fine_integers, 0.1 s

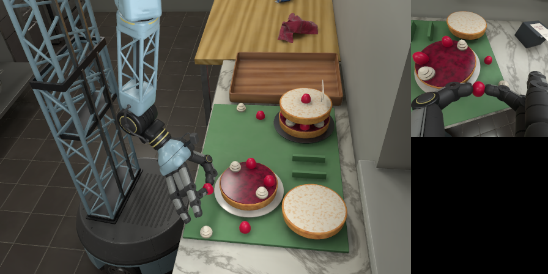R 531 -418 87, 70 -19 -69, -15 -98 11, 21, tips 0 -25 158, 30 110 169, 0 19 160, -30 101 173. Camera 791 -1129 955, -25 70 -67, 96 26 -8
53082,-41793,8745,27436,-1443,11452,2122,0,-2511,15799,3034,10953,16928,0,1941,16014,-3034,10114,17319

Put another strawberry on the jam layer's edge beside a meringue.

54499,-39222,8831,28004,681,11914,618,0,-2165,15664,3034,11136,16826,0,1472,15849,-3034,10026,17385
